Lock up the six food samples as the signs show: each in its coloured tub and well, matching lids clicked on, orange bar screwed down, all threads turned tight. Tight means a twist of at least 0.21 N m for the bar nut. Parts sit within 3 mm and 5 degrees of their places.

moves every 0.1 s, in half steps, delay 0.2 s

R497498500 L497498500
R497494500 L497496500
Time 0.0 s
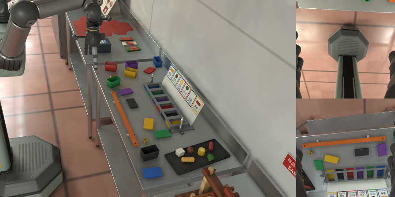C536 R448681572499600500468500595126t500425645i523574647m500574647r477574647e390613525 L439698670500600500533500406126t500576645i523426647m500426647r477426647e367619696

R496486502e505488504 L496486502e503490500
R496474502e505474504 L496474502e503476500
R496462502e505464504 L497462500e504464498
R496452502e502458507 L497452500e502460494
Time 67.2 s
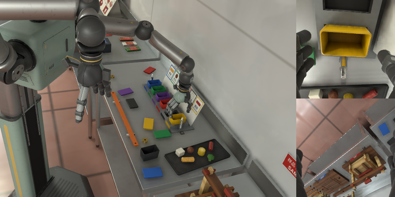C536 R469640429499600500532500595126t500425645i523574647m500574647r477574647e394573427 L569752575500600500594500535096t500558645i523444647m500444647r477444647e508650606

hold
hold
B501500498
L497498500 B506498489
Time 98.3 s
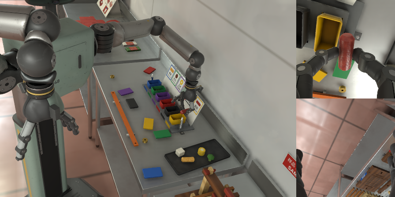C536 R448640387500600501563500578126t500425645i523574647m500574647r477574647e377573411 L571746571501600499543499410016t500518645i523408638m500484647r477409638e521646615

L487548510502512501500i500501500
L494526500
hold
L497496500
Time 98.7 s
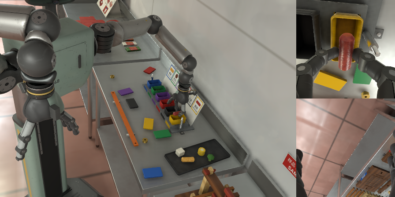C536 R448640387499600501563500578126t500425645i523574647m500574647r477574647e377573411 L568755573500600500535500406016t500518645i523409638m500484647r477409638e520647616

hold
L499500502
L502510501
L502516501
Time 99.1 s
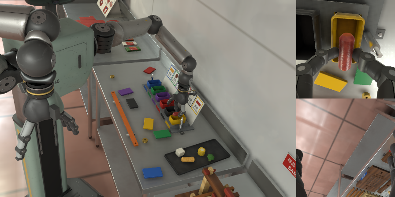C536 R448640387500600500563500578126t500425645i523574647m500574647r477574647e377573411 L568755574500600500536500407016t500518645i523410638m500484647r477409638e520647616

L502510501
hold
hold
hold
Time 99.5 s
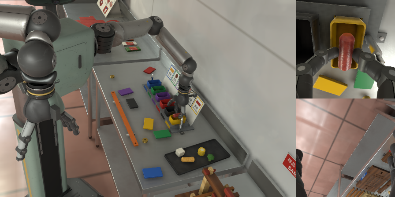C536 R448640387500600501563500578126t500425645i523574647m500574647r477574647e377573411 L569757574500600500536500407016t500518645i523410638m500484647r477409638e521647615

hold
hold
L497496497
hold
hold
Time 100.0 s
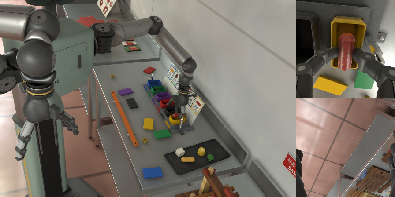C536 R448640387500600501563500578126t500425645i523574647m500574647r477574647e377573411 L569757574500600500536500407016t500518645i523410638m500484647r477409638e521647615

L497498500i500499500m500505499
Lt500498499m500502499
Lt500501500i500501500m500500499
Li500501500m500499500
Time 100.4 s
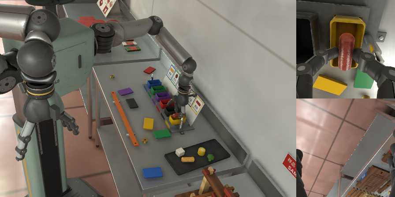C536 R448640387500600501563500578126t500425645i523574647m500574647r477574647e377573411 L569757574500600500536500407016t500518645i523409638m500484647r477409638e521647615

Lt500501500
Lt500501500m500499500
Lt500502500m500498500
Lt500503500
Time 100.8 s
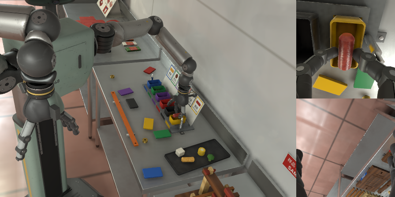C536 R448640387500600501563500578126t500425645i523574647m500574647r477574647e377573411 L569757574500600500536500407019t500519645i523410638m500482647r477409638e521647615

Lt500502500i500498499r500498499
Li500494496r500493495
Li500493495r500491494
Li500493495r500492494
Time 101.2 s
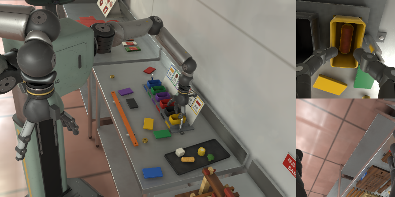C536 R448640387500600501563500578126t500425645i523574647m500574647r477574647e377573411 L569757574500600500536500407023t500521645i523409637m500481647r477408637e521647615

Li500494496r500495496
Li500496497r500497497
Li500496497
hold
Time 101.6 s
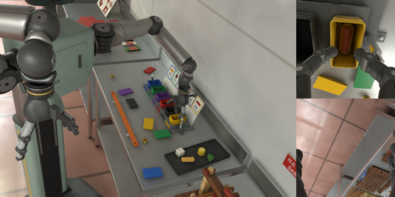C536 R448640387500600501563500578126t500425645i523574647m500574647r477574647e377573411 L569757574500600500536500407023t500522645i523400631m500481647r477399631e521647615

hold
L500466494500492500500
L504438485500482500500
L522440458502466501500t500504500m500496500
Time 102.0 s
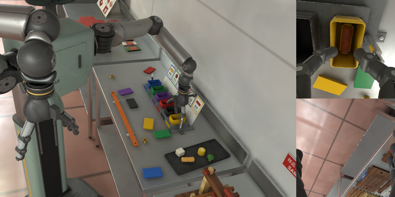C536 R448640387500600501563500578126t500425645i523574647m500574647r477574647e377573411 L569752573500600500540500408023t500522645i523397629m500481647r477398629e520647615

L539456428502450501500t500507500m500492500
L549480413503440503500t500510500m500489500
L552500410503436503500
L548510412503434503500m500495499e562510408
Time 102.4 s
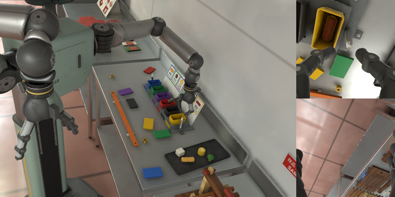C536 R448640387500600500563500578126t500425645i523574647m500574647r477574647e377573411 L577745561499600501567501426035t500527645i523397629m500474647r477398629e528648606

L545508418503432503500
L546504421500432503500
L544508419500434503500e540508400
L545510418500436503500e537502390
